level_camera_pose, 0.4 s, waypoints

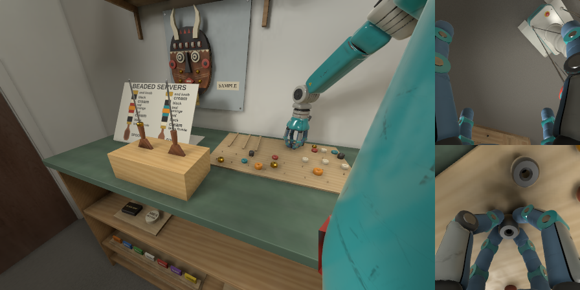R 335 279 580, 0 100 0, -12 0 -99, 17, tips 0 -15 124, 17 0 124, 0 16 124, -14 0 124. L -390 -173 37, 0 100 0, 66 0 75, 126, tips 0 73 123, 73 0 123, 0 -73 123, -73 0 123. Base. Head -49 26. Camera 1101, 0 44 90, 100 0 0
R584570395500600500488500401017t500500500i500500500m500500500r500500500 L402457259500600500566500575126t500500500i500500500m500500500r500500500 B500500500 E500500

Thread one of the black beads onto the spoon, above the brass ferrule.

R583565395500600499488499401000t500512493i482500490m500482490r518500488 L403457259
